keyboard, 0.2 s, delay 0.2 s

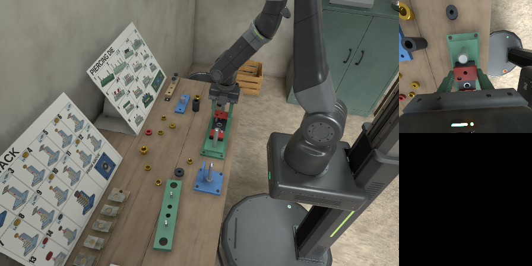R 130 702 833, 0 100 -1, 98 -1 -21, 54. Base. Camera 775, 4 70 71, 100 -6 0

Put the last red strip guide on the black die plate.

> f5 x10
